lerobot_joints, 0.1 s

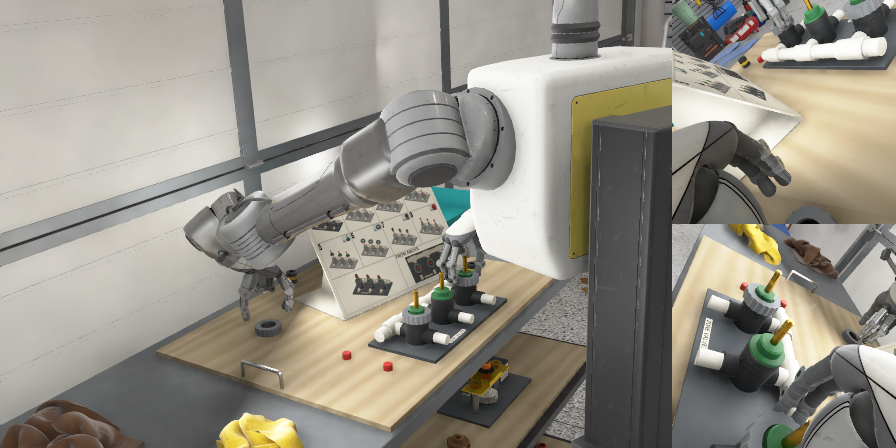R joints 62 63 -89 107 103 -31 -46, 555 -213 88, 0 0 -100, 9 100 0, 52, tips 13 17 134, 26 86 136, 7 86 135, -11 47 60. L joints 54 28 -40 46 90 -76 -80, 726 209 64, 0 0 -100, 4 100 0, 77, tips 11 -4 134, 26 -97 136, 6 -97 135, -11 -43 71. Torso joints 839. Base. Camera -700 833 741, 83 -47 -30, -52 -85 -7
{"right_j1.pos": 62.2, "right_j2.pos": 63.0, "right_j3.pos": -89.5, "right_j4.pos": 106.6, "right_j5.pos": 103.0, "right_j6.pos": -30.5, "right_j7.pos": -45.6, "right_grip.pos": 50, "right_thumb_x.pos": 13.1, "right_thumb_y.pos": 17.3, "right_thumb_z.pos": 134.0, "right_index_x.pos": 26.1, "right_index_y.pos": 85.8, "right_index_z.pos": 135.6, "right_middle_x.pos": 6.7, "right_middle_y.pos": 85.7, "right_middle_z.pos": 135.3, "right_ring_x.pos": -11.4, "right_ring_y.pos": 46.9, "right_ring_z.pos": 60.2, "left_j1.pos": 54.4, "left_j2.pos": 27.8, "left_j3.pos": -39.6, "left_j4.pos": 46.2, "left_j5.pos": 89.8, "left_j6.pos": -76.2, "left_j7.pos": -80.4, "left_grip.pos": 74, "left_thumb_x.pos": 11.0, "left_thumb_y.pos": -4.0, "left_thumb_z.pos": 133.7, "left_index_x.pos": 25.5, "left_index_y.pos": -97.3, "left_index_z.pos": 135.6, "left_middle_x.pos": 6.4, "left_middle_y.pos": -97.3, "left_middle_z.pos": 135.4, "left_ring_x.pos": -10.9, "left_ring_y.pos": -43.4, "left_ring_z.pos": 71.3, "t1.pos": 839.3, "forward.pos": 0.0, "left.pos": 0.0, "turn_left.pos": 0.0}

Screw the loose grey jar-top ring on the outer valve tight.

{"right_j1.pos": 62.1, "right_j2.pos": 62.9, "right_j3.pos": -89.4, "right_j4.pos": 106.4, "right_j5.pos": 103.2, "right_j6.pos": -30.6, "right_j7.pos": -45.8, "right_grip.pos": 37, "right_thumb_x.pos": 13.1, "right_thumb_y.pos": 19.1, "right_thumb_z.pos": 134.1, "right_index_x.pos": 26.0, "right_index_y.pos": 84.7, "right_index_z.pos": 135.6, "right_middle_x.pos": 6.7, "right_middle_y.pos": 84.6, "right_middle_z.pos": 135.3, "right_ring_x.pos": -11.0, "right_ring_y.pos": 46.3, "right_ring_z.pos": 60.3, "left_j1.pos": 54.4, "left_j2.pos": 27.8, "left_j3.pos": -39.6, "left_j4.pos": 46.2, "left_j5.pos": 89.8, "left_j6.pos": -76.2, "left_j7.pos": -80.5, "left_grip.pos": 74, "left_thumb_x.pos": 11.4, "left_thumb_y.pos": -4.6, "left_thumb_z.pos": 133.5, "left_index_x.pos": 25.6, "left_index_y.pos": -97.5, "left_index_z.pos": 135.6, "left_middle_x.pos": 6.4, "left_middle_y.pos": -97.4, "left_middle_z.pos": 135.4, "left_ring_x.pos": -10.9, "left_ring_y.pos": -43.4, "left_ring_z.pos": 71.4, "t1.pos": 839.4, "forward.pos": 0.0, "left.pos": 0.0, "turn_left.pos": 0.0}
